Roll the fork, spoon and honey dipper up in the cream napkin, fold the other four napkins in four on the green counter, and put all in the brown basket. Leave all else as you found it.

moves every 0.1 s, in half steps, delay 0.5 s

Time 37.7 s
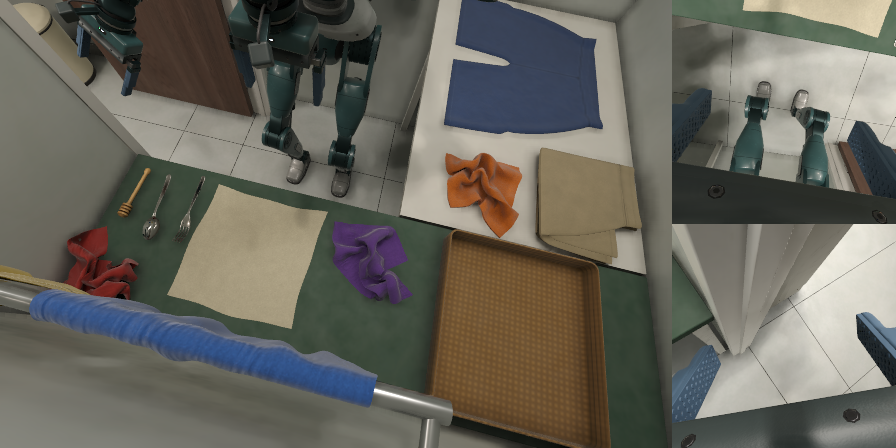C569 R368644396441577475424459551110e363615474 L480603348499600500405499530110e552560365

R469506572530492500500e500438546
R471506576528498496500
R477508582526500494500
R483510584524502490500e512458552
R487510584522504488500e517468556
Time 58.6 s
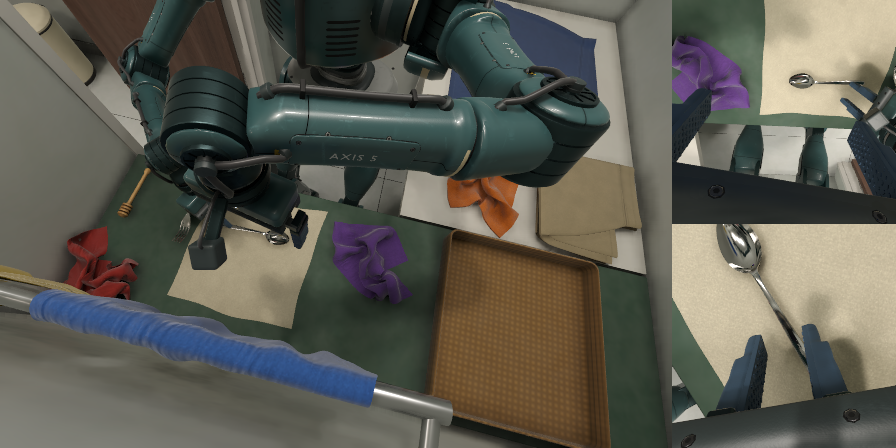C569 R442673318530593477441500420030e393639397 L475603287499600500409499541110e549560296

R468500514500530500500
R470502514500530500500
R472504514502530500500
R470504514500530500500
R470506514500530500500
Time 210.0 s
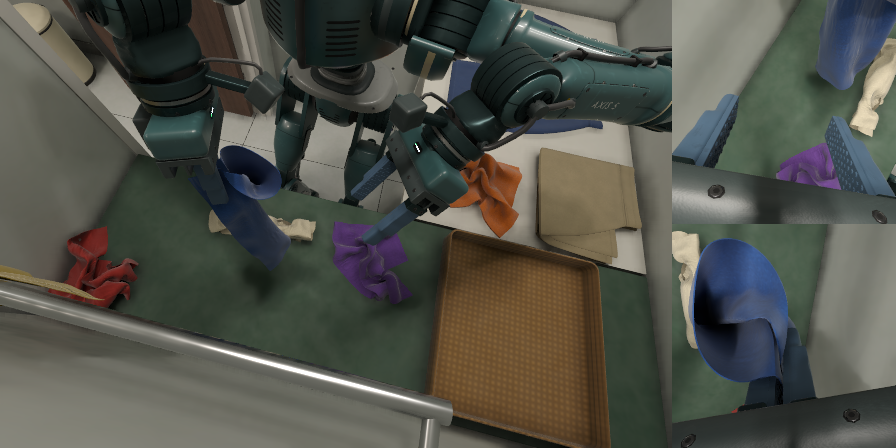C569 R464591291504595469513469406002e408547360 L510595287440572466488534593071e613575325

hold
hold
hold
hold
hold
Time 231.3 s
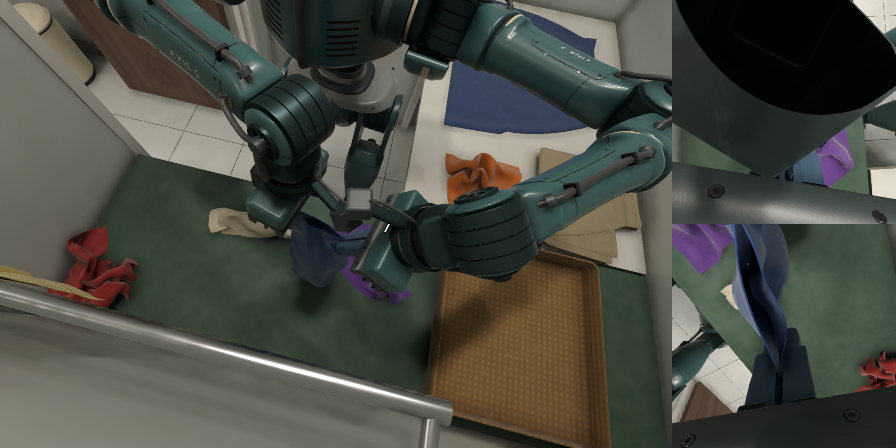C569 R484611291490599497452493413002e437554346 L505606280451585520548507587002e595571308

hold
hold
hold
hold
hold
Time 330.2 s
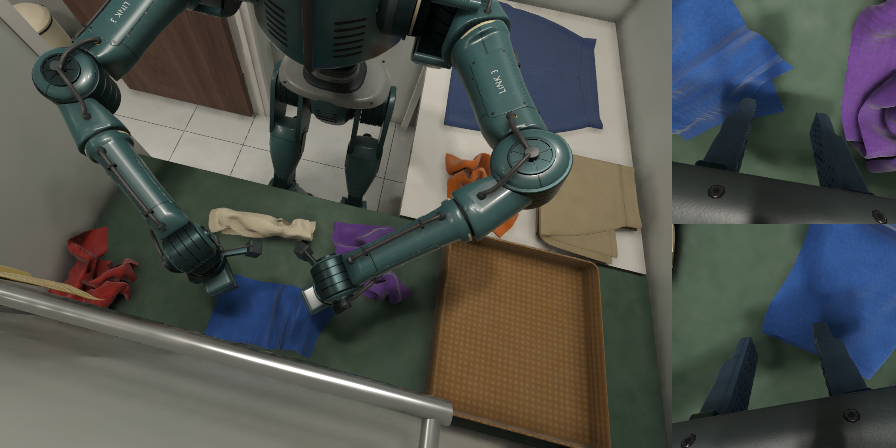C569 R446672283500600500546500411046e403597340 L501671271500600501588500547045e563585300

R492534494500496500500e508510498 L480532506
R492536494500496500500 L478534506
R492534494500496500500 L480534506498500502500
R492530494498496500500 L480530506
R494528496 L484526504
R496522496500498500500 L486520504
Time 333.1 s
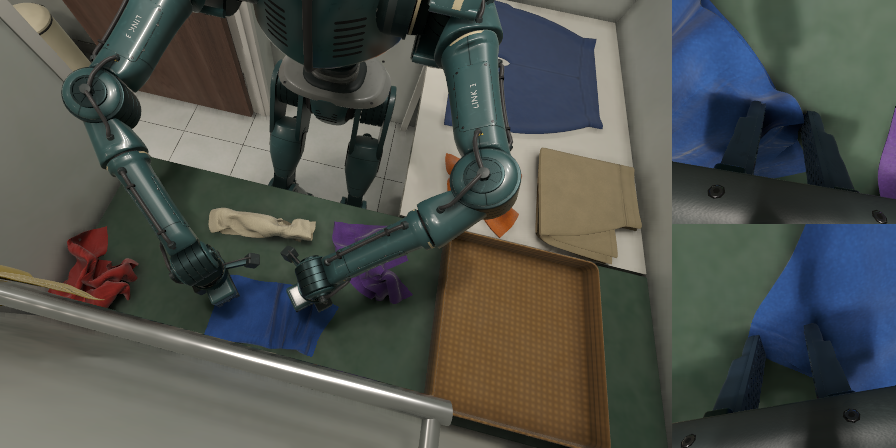C569 R442688280500600499551500414033e407605340 L493686273497600499588503547030e554595300

L502508500
L502508500500500500497
R500508500
L502506500
L500506500
hold
R500506500
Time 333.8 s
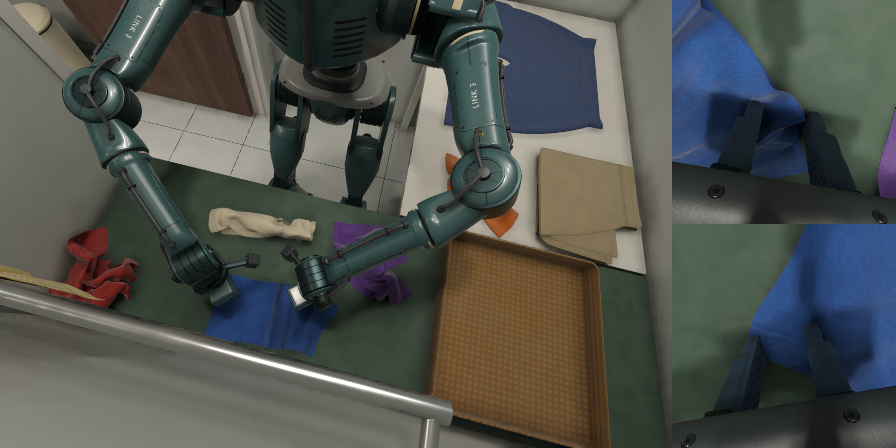C569 R442688280500600500551500414033e407605340 L493686273497600499589503546031e554595300

L500508500500500500503
hold
L502506500500500500497
R500508500
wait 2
R500506500 L502508500
hold
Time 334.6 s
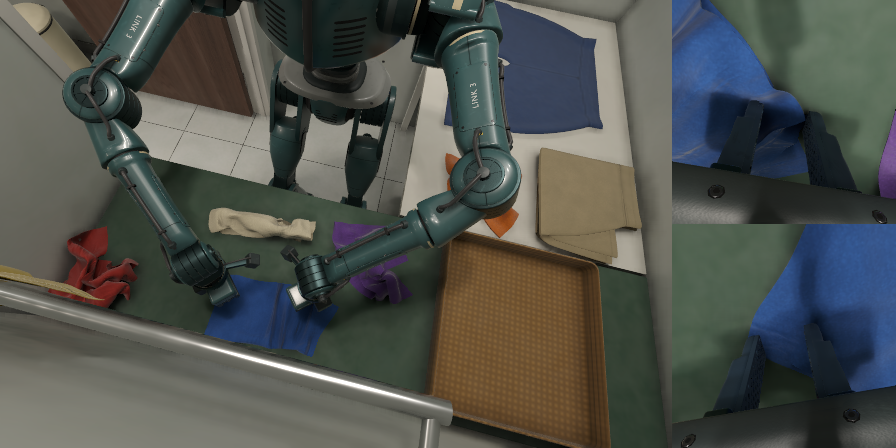C569 R442688280500600500551500414033e407605340 L493686273497600498589503546032e554595300

L502506500502500500503
R500508500
hold
L502508500500500498497
hold
R500506500 L502508500500500500490
hold
R500508500 L502508502500500500509
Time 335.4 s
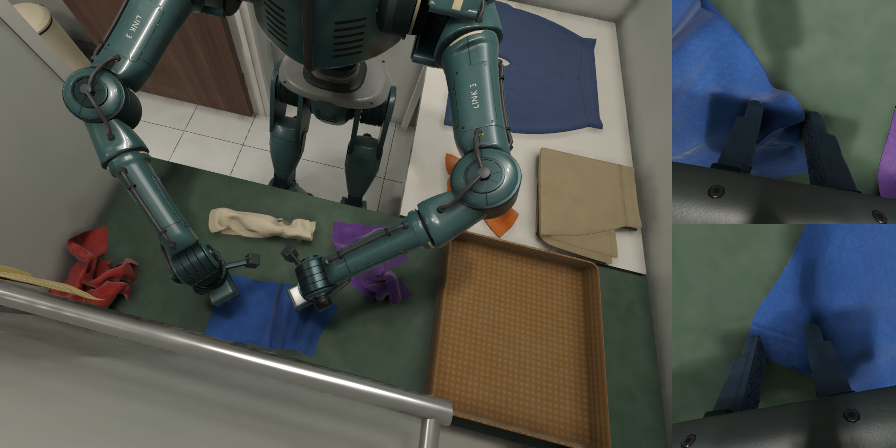C569 R442688280500600500551500414033e407605340 L493686273497600499589503546033e554595300

hold
L502506500
hold
L502508500
R500506500
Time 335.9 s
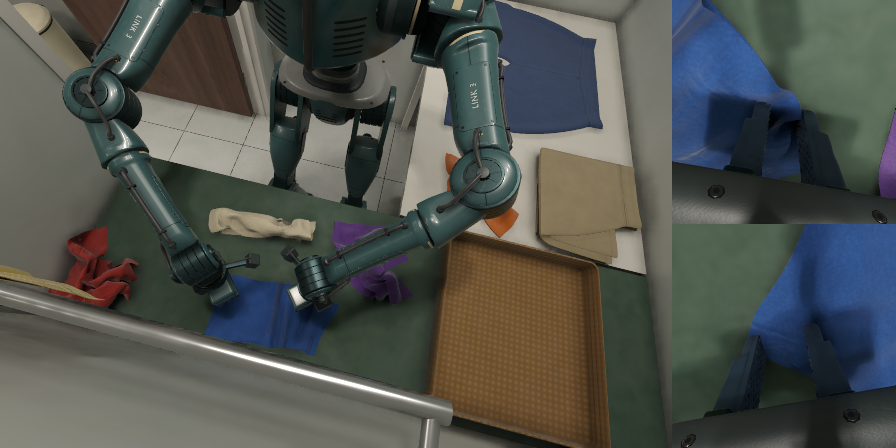C569 R442688280500600500551500414033e407605340 L493686273497600499589503546024e554595300

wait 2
R500508500
hold
L504506500
hold
L502508500
hold
R500506500
hold
R500508500
L502506500
hold
L502508500
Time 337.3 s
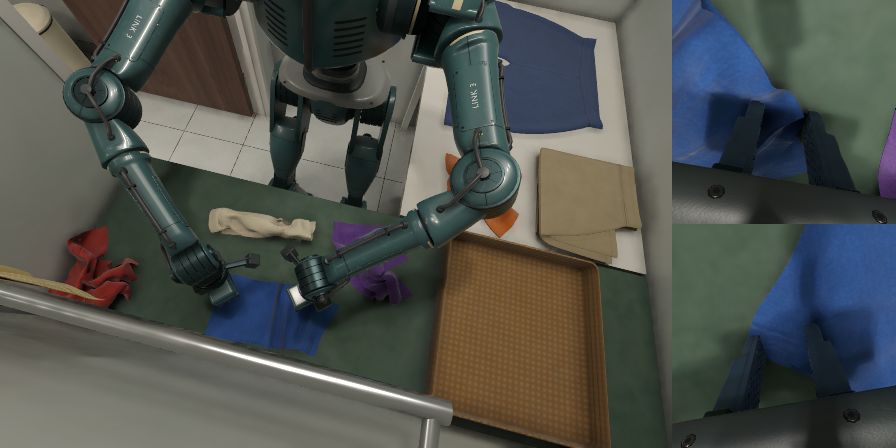C569 R442688280500600500551500414033e407605340 L493686273498600499589503546032e554595300

R500506500500500498490 L502508500500500500490
R500508500500500498490 L502508500500500500490
R500508500500500500490 L502506500500498500497
hold
R500508500500500500503 L502508500
hold
R498506500500500500490 L502508500500500498491
R498508500500500500490
R498508500500500500496
R500508500500500500503 L504506502502500500500
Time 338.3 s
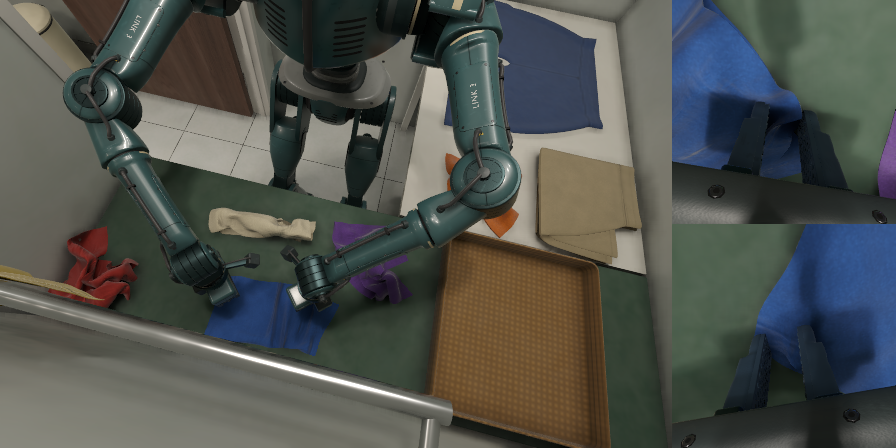C569 R442688280500600500551500414023e407605340 L493686273497600498588503547025e554595300

R500508500500500500492 L504508502502500500494
R498508502500500500490
hold
R500508500500500500503
R500506500500500500495 L502508502500500498495
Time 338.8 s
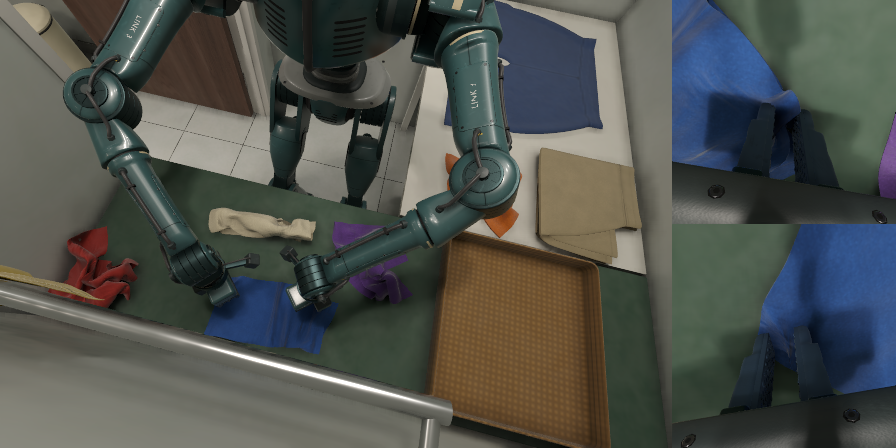C569 R442688280500600500551500414019e407605340 L492686273498600498588503547016e554595300

R498508500500500500494 L502508502500500498495
R498508500500500500494
L502508500502502500500
hold
hold
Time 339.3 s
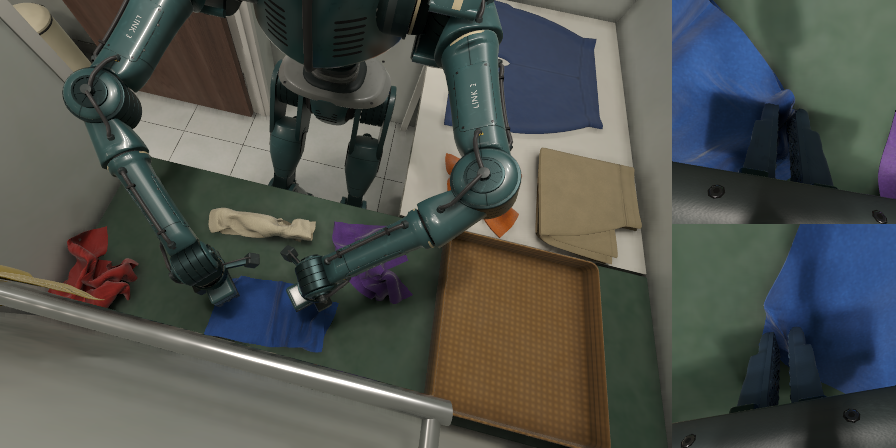C569 R442688280500600500552500414012e407605340 L493686273497600498588503547007e554595300

hold
hold
L502506502
hold
L502508500
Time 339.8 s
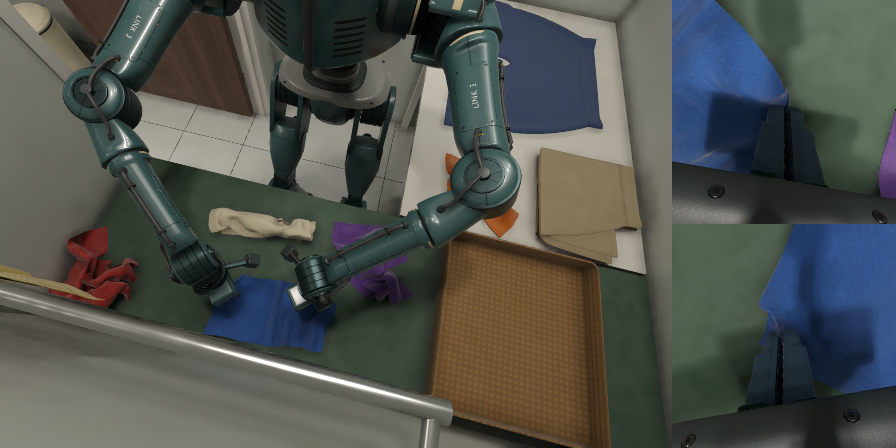C569 R442688280500600499552499414002e407605340 L493686273497600498589503546003e554595300

hold
hold
hold
hold
hold
hold
hold
hold
L502506502
hold
L502508500500500500495
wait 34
R498494500500498500500 L502494498502494498500
R498480498498494500500 L502482494502488498500
R496462496496490500500 L502464490502484498500
R496450494496490502500 L502454488502480500500
R496452490494500500500 L502454482500480502500
R498460486494510498500 L502460478498482504500
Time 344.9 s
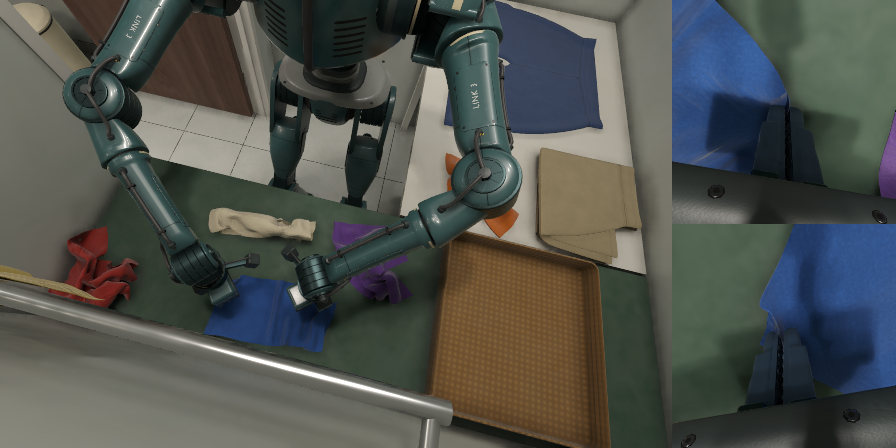C569 R442688280500600499552499414002e407605340 L493686273497600498588503547002e555595300

R496464482492516498500 L500466476496482506500
R496468478492520498500 L500468472496482508500
R496470474492520498500 L500470470496484508500e510484500
R496472474492520498500e502482496 L502472470494484508500e510480498
R494472476490522498500 L502474472494482508500
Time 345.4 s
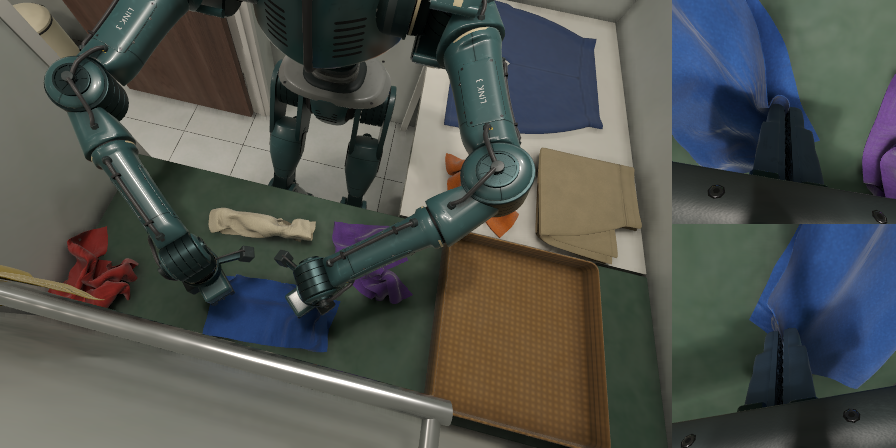C569 R441677278500600495555496416002e403599341 L493676269497600499580503560002e557590299

R496472478490522498500 L504472474494482508500
R498474482492520498500 L508472476494484508500
R500470486492520498500 L508470480496484508500
R500468494492520496500 L512470486498484508500
R500468498494522494500 L514468488498484508500
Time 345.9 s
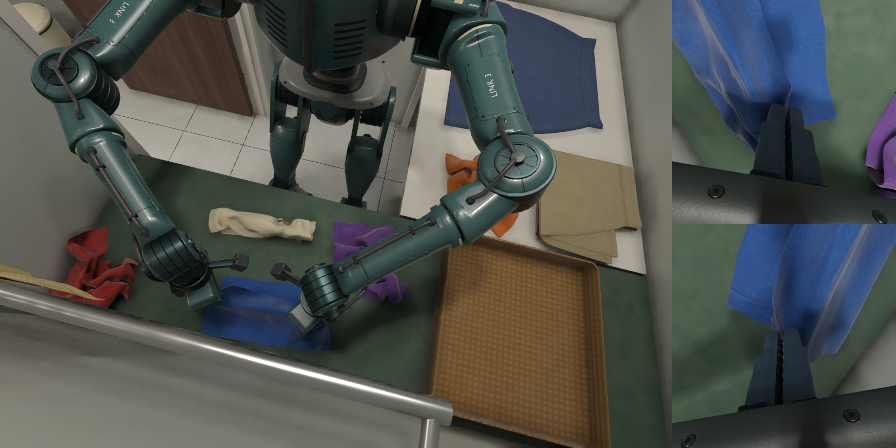C569 R440668272500599487539488409002e402595341 L493667262490599494568511572002e560586300

R502468498496522494500 L516468488500484510500
R504468496496522494500 L518470488500482510500
R504468498496522494500 L518468490500482510500
R502466498496522494500 L518466490500484510500
R504464498496520494500 L516464492500486510500e530484510
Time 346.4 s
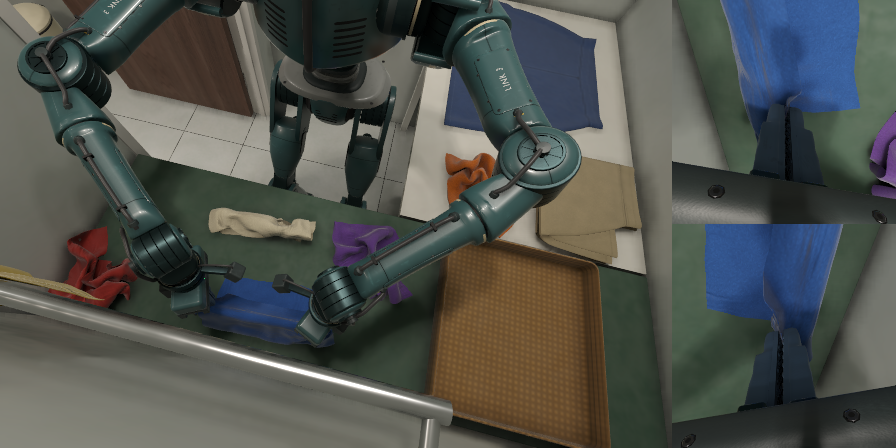C569 R441660268501598479520480404002e400592341 L495659257483598488556520581002e566583301

R504462500496520496500 L516462494500486508500e526480510
R506460508500516496500 L516460500504488506500e524482510
R508456516506512494500 L518458510508490504500e522480510
R510452526508510494500 L522452520510492502500
R512452536510510494500e492470506 L524452530510492502500
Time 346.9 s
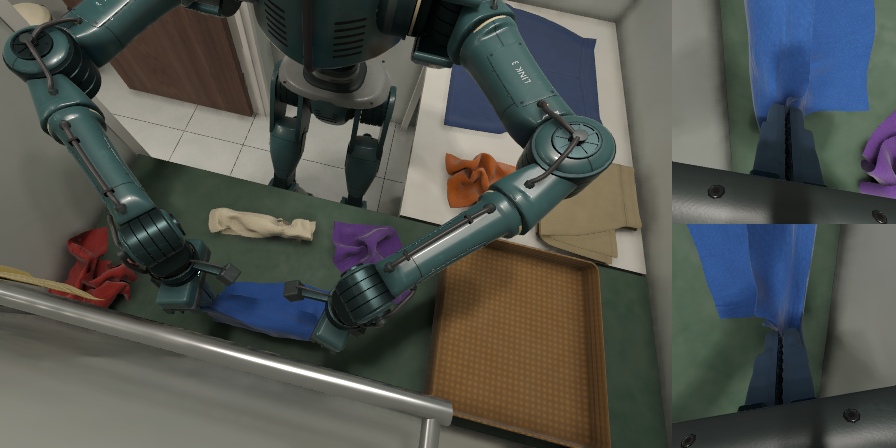C569 R443651267503597475499475403002e399588342 L498650254474595485541525588002e575580303

R512450542510510494500 L526450536512492502500
R514450546508508494500 L526450540512492502500
R514452548508508494500 L524450542510494502500
R512452548510508496500 L524452542510494500500
R512452546510506496500 L524452540510496500500
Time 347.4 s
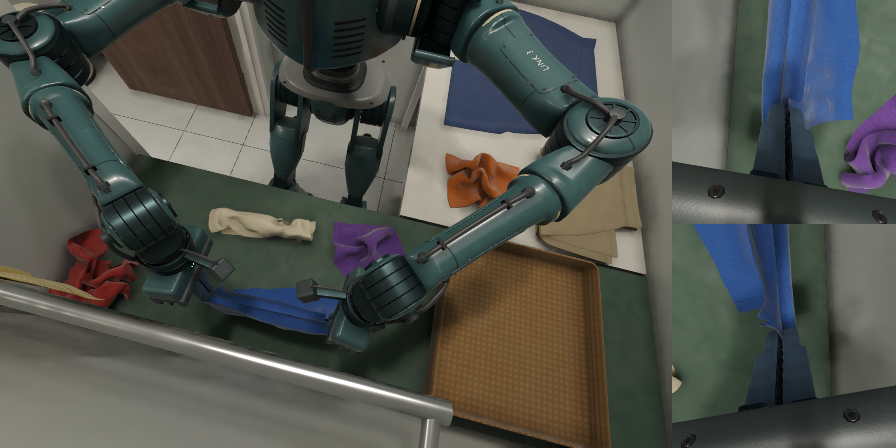C569 R446639271506597476485477404002e397582343 L502638257470595487531522593002e582574306

R512454542508504496500 L522454538510498500500
R510456542508500496500 L522456540510498498500
R510458544510500498500e494474510 L522456540510500498500e520482518
R508462540508500498500 L520460536508500498500e518482518
R506468536508500498500 L518466532508500498500e516490514
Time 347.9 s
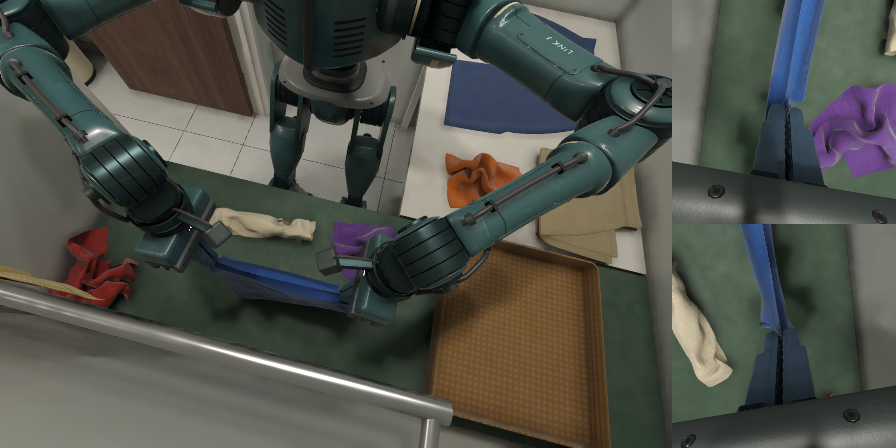C569 R451625282511598483477486404002e394576346 L508624268467594494525514596002e591570311

R504476528 L514476524506500498500e512494510
R502482518504500500500 L510484518504500498500e508492508
R498492510
R496498506 L506500502
hold
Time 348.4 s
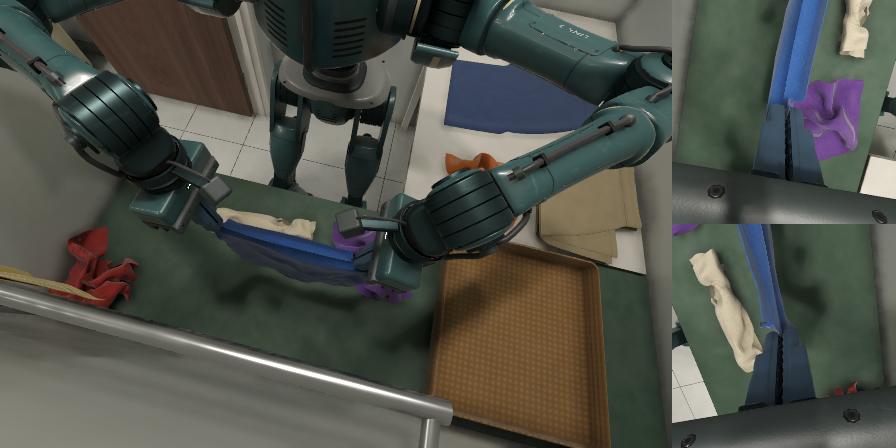C569 R455614293515598488475492403002e392571349 L512612278466594502524507597002e596567316

hold
hold
hold
hold
hold
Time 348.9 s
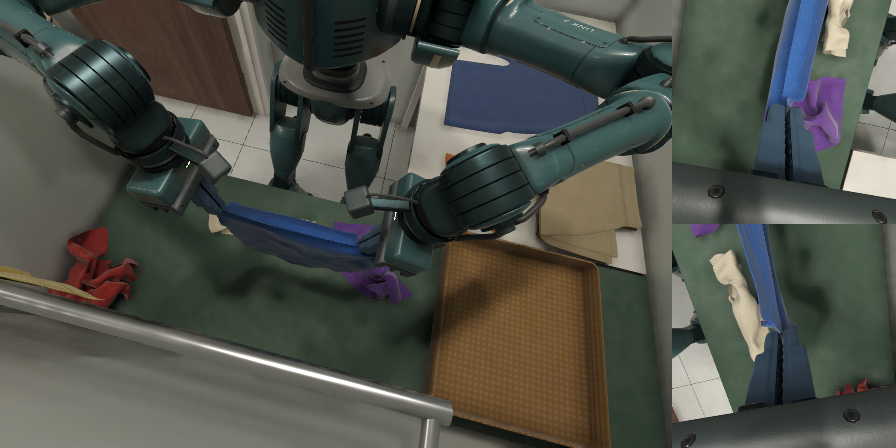C569 R456611296516598490475495403002e392570349 L513609282466594504524505597002e597566317

hold
hold
hold
hold
hold
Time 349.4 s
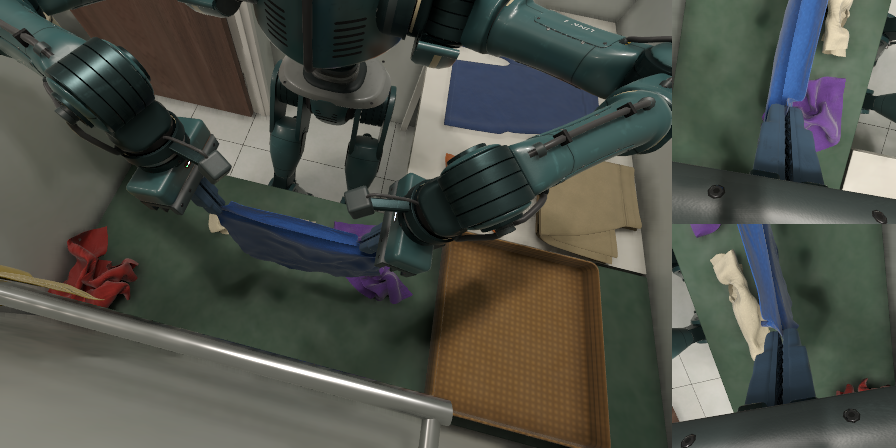C569 R456611296516598490475495403002e392570349 L513609282466594504524505597002e597566317

hold
hold
hold
hold
hold
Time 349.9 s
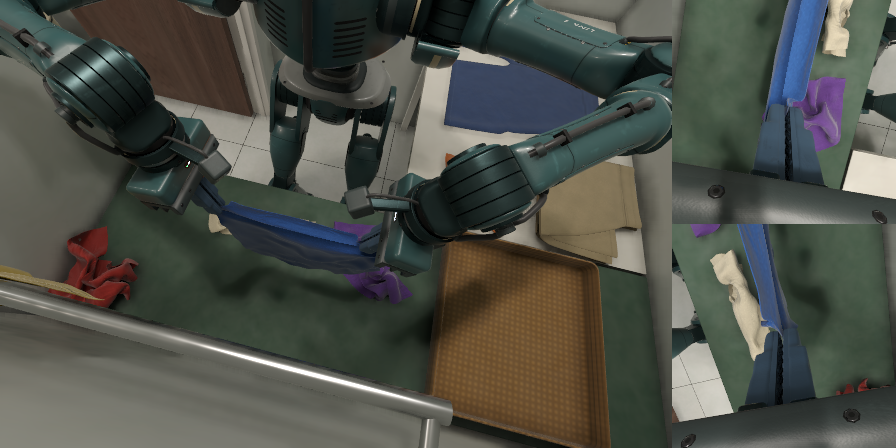C569 R456611296516598490475495403002e392570349 L513609282466594504524505597002e597566317

hold
hold
hold
hold
hold
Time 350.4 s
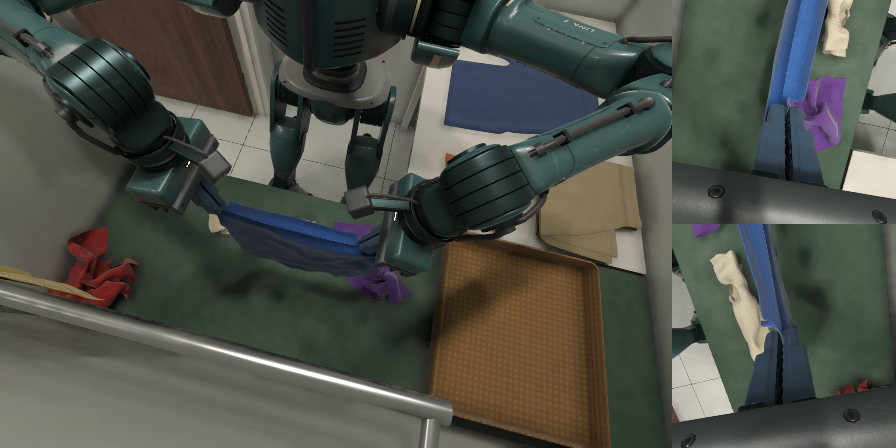C569 R456611296516598490475495403002e392570349 L513609282466594504524505597002e597566317

R490512502 L500510500
R484522504502498504500 L494520502
R476532504 L486534502
R472538500502500506500 L484542500
R474542498502500506500 L486542498
R480540494502500506500 L492542494
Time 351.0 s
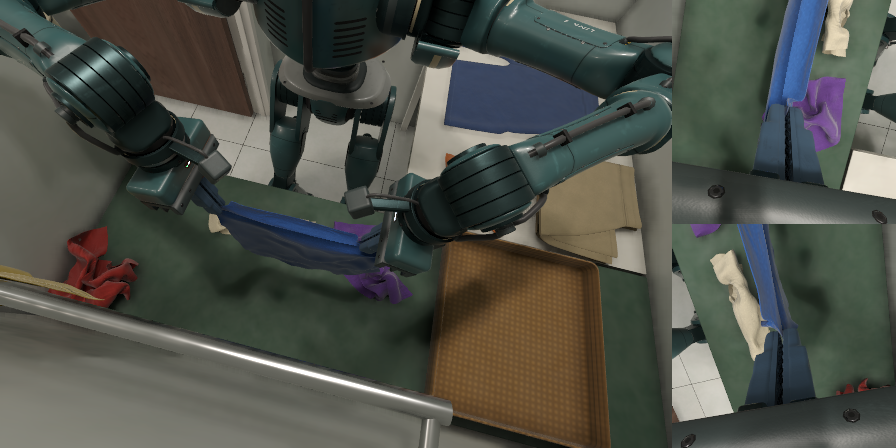C569 R456611296516598490475495403002e391570350 L513610282466594504524505597002e597566316

R484538488 L496540486498502498500
R486536480500498504500 L498538478
R486534472 L498536470498500498500
R486534468498500504500 L496534464496500498500e482504488
R486532466 L496532464
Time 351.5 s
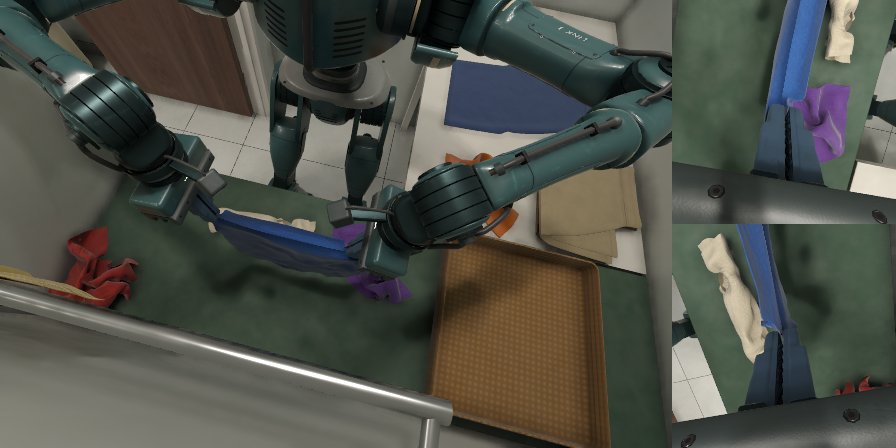C569 R451621296513599491476495403002e389575351 L508619282466594504524505597002e594569314

R486532466498500504500 L498530464496500498500
R486532468496500504500 L498532464494498498500
R486530468 L498532464
R484532468496500502500e510506492 L498532464496500498500
R484534466496500504500e510508492 L498534466494500500500e484514490
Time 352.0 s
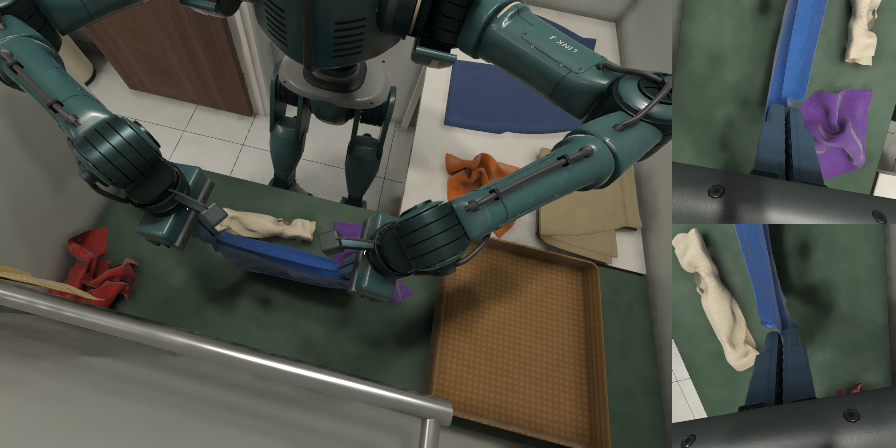C569 R449629288512599490476493403002e391579348 L506628274465594503525507597002e590572310

R486532468494500504500 L498534466494500500500e484510490
R486534470494500504500 L498534466494500498500e482510490
R484538470494500504500 L498538468494500498500
R486536470 L498538468492500498500
R486534470494500504500 L498536468492500500500
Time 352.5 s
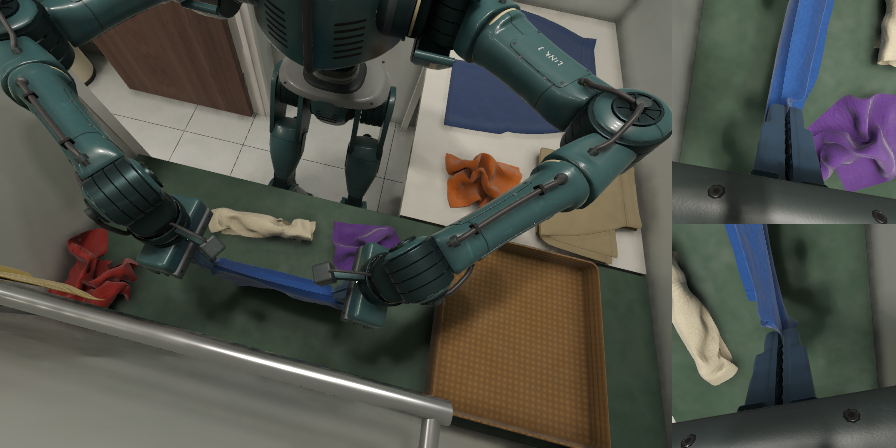C569 R447638279511598487476490403002e394582345 L504636265464593499524511596002e586576307

R486536470494500504500 L500536468494498500500
R486536470494500504500 L500536466494498498500
R486536472494500504500 L498538468494500498500
R486536472494500504500 L498538468492500498500
R486536470494500504500 L500536468492500500500
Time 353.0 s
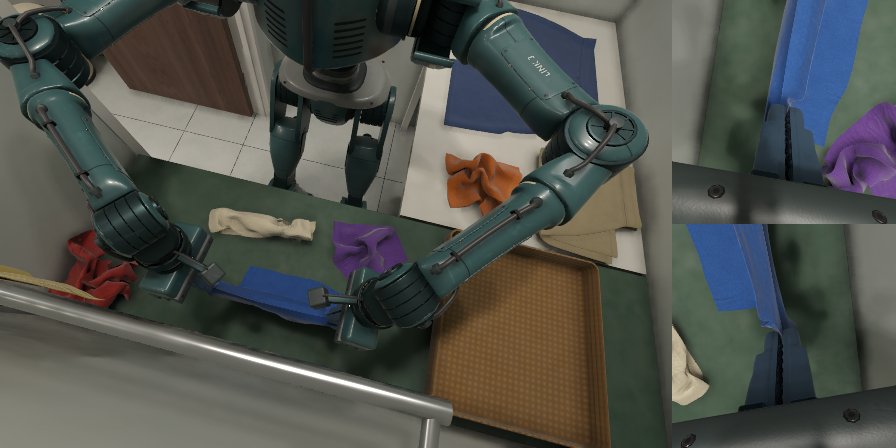C569 R445646271510598481477484404002e397587343 L501645257463593494525517595002e581581305

R486536470494500504500 L500536468494500500500
R486536472494500504500 L500536468494498500500e476516492
R486534476496502504500 L500534472494498498500
R486528478496502504500 L500530476494500498500
R488524484496500502500 L502524482494500498500
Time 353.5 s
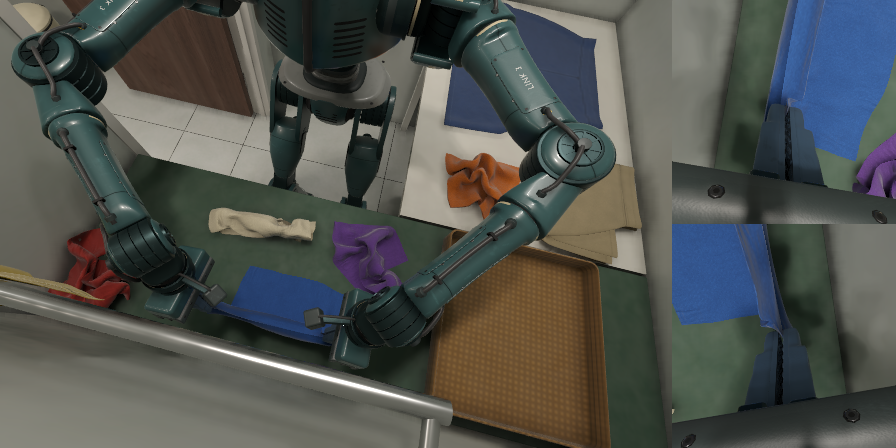C569 R443655263508597476477478405002e401592341 L500654249462592489524522594002e576586303

R490516490 L504516486
R492508496 L506510492
hold
hold
hold
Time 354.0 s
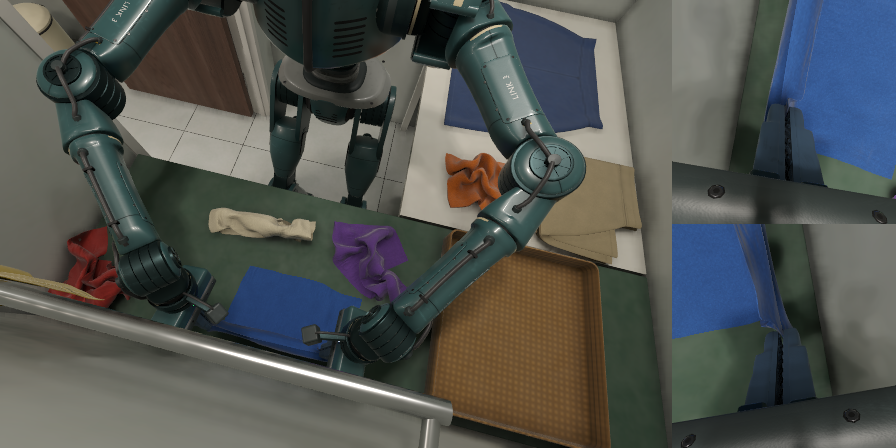C569 R441663256507595471477474406002e406597339 L498662242460591484524526593002e571591302

R496504510502502502500 L506502506502500498500
R500504520506502502500 L508504516504500496500
R504508532508502502500 L510506526506500496500
R508510538510504500500e488492504 L512508532510500496500
R508514542512504500500 L514512538512502496500
R506516542512502500500 L514516540512500494500
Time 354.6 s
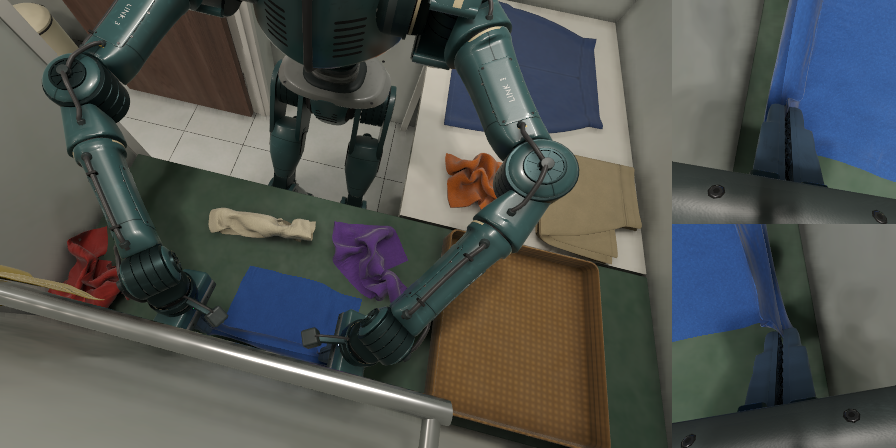C569 R441664256508595471477473406002e406597339 L498663241460590484524527593002e570592302

R508522542514500498500 L514522540512500494500
R506526540514500498500 L514526538512500496500e508500502
R504530536512500498500 L514530536510500496500
R504532534510500498500 L514530532510500496500
R504534532510500498500 L512534530510500496500
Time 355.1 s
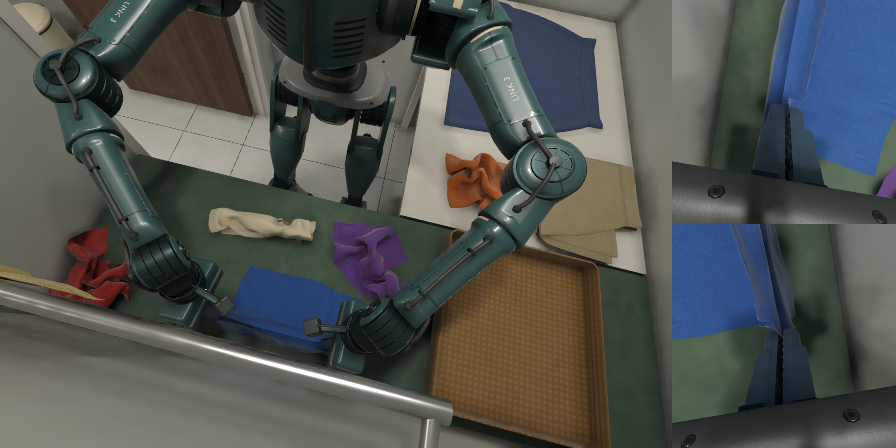C569 R444666264507597478474481405002e403597340 L500665249462592492525519595002e574592302

R504536528510500498500 L510536526508500496500
R502540526510500500500 L510540524508500496500
R502540520508500500500 L510540518508500496500
R500538516506498500500 L508538514506500496500
R498534512506498500500 L508534512504500496500
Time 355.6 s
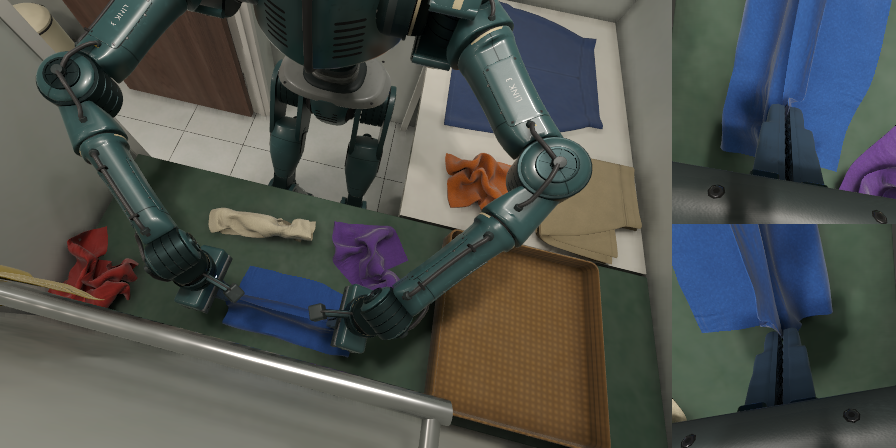C569 R446673274510599488473491404002e401601342 L502672259465594501525509596002e576593303

R498528510 L506528508504500498500
R498520508504500500500 L506520504
R496512504
hold
hold
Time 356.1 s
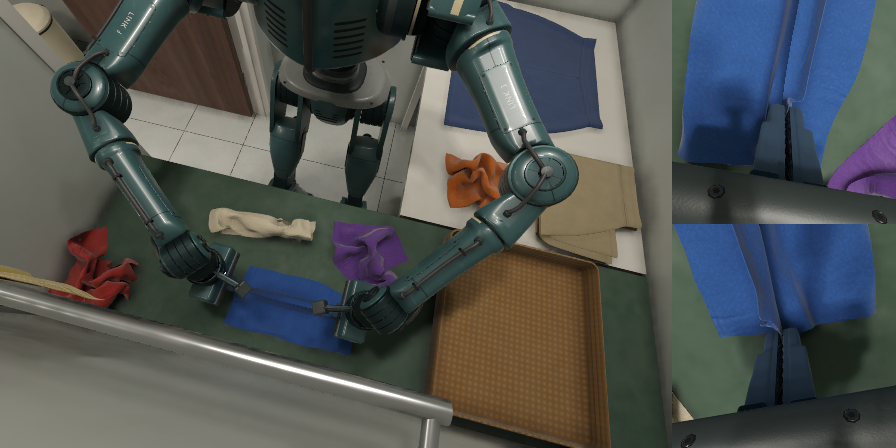C569 R447682279512599494474497404002e403606343 L504681264467594507525502597002e575599304

hold
R496502504500500502508 L506504500500502496510
R496502504500500502530 L506504502500502496530
R500500506 L502500506
R502500508500500500532 L500498508500500500528
R502496508 L502496506
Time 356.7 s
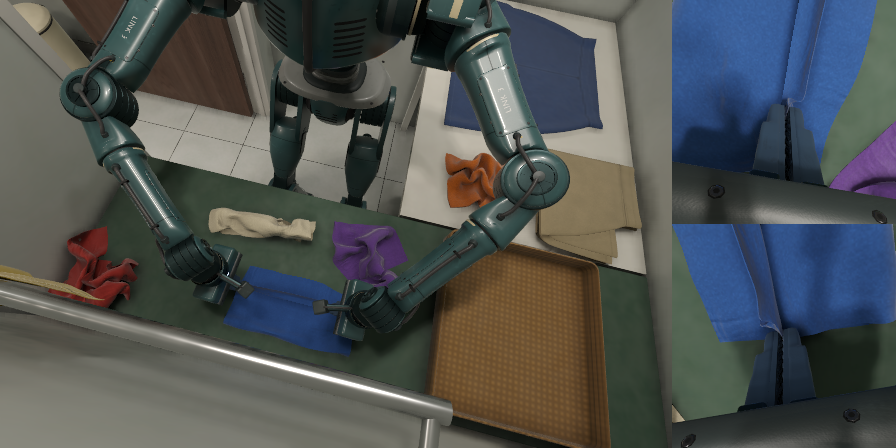C569 R448686280513599496474500404002e404607343 L504684265466594508525501597002e574600304

R502492508500500500516 L504492506500500500512
R502482508e492484500 L506482508e512482500
R500472510 L510472508e516478502
R500466510500502500500 L512464504500502498500e516476502
R500464508502506500500 L514462502500508494500e512474502
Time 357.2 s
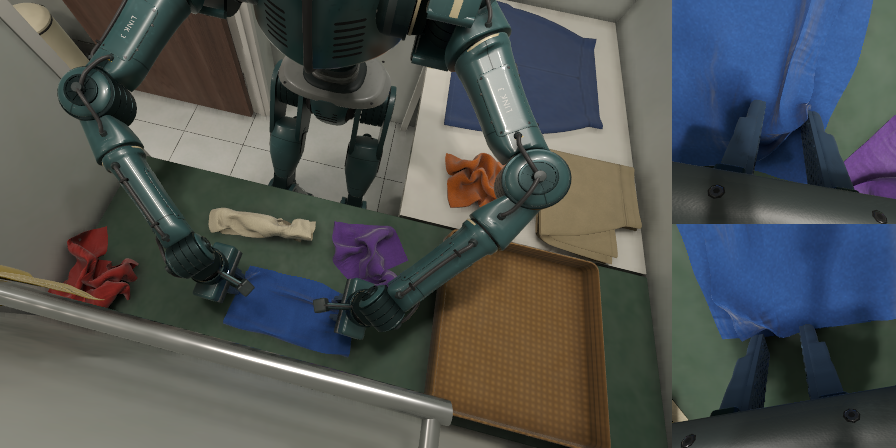C569 R447686281512599496473499404035e402607343 L505684266468594508526500597039e575599304

R502460506502514498500 L514462498498514488500e498472496
R502460504500520498500 L516462494496520484500
R504464504500520500500 L516464494496522484500
R506466502500516500500 L516468492496520486500
R504474502500512500500 L512474492496514490500
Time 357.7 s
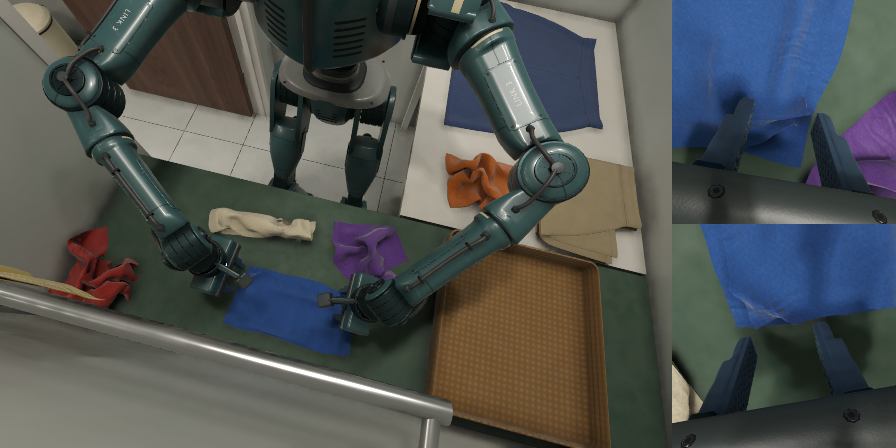C569 R448679284512599496472499404047e399602344 L507678267469595508527501596047e579594304

R502480502500510500500 L508482494498510492500
L504492498
R500498500 L502498498
hold
hold
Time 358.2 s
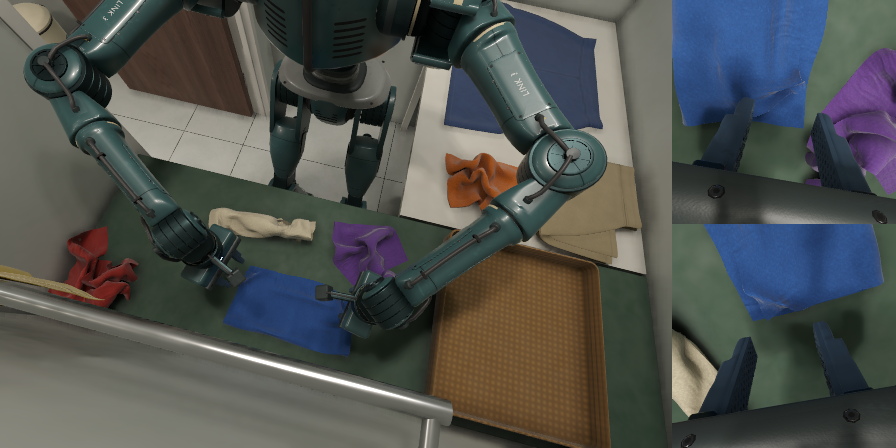C569 R449669285512599494457499410047e396598345 L512668266483598509543499590047e577587303

R504500500500506498500 L494500496498506500500
R510500500500512498500 L488500490494512498500
R518502500498520500500 L482502486492520498500
R522502502496526500500 L478502482492526496500
R524502502496526498500 L476502480492528496500
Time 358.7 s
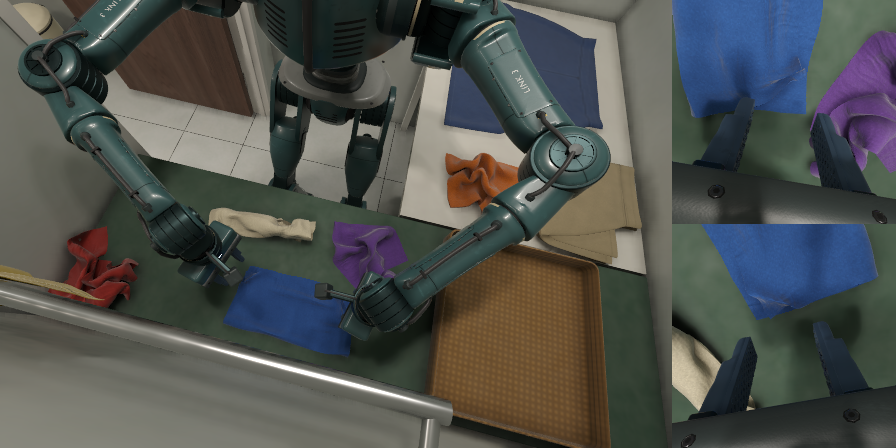C569 R449667285511599494454500411047e396597345 L512666265486599509546499589047e577587303

R524502502498526498500 L474502480492528496500e464500492
R526504500498528498500 L474504482490528496500e464498492
R526504500498528498500e512498492 L474504482490528498500e468498494
R524504500496528498500 L476504484490528498500
R524504498496528498500 L476504486490526496500
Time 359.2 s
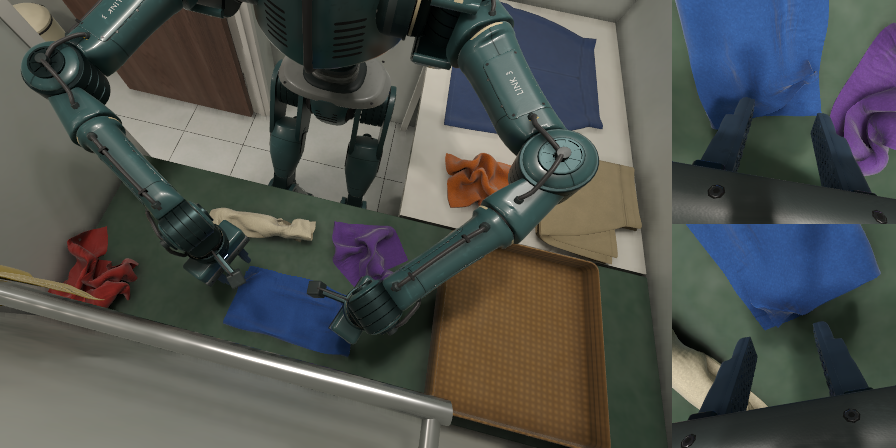C569 R453667285511599490440498420047e397598344 L508666262489599505560502580047e570587301

R526508500498526498500 L474506486492528496500
R526506498498526498500 L474506486492528496500
R526506498496528498500 L474506488490528496500
R526506498496528498500 L474506488490528496500
R524506496498526498500 L476506490492526496500
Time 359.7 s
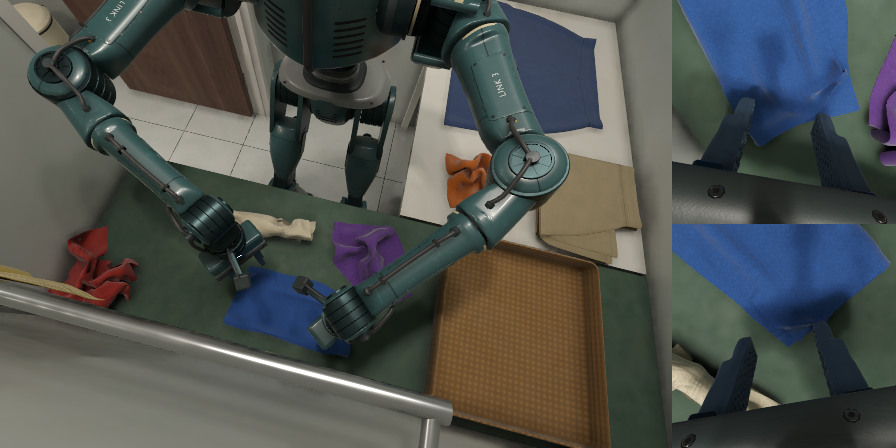C569 R459668285509598484421498438047e401599342 L501667257493600499579506561047e561588300

R526508496498528498500 L476508492492528498500
R526508496496528500500 L474508492490528498500
R528510496496526500500e528504488 L474510490490528496500
R528512494498528498500e530504488 L474510492490528496500
R528512494498528498500 L474512494490528496500
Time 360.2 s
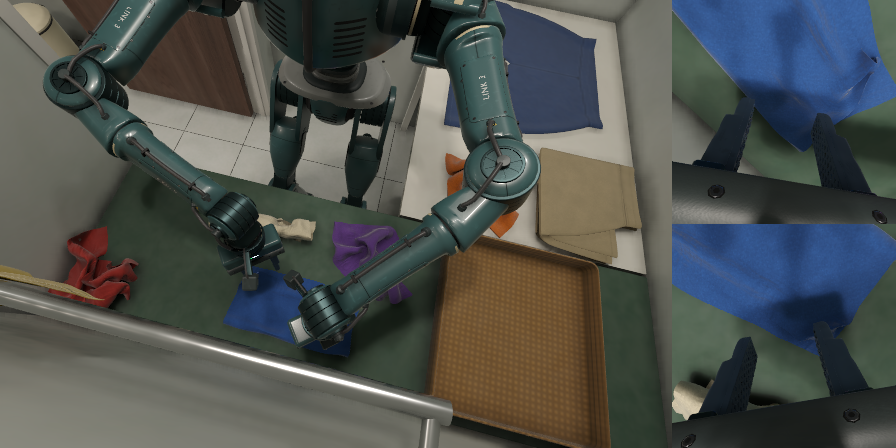C569 R466670284506598480408498460047e406601340 L494669254496600492593507537047e553590299

R528512496496526498500 L474514494492528498500
R530514496496526498500 L474516494492528496500
R528516494498528498500 L472516496490526496500e472506502
R528516492498528498500 L472516498490526498500e476504502
R526516494496524498500 L476514496492524498500
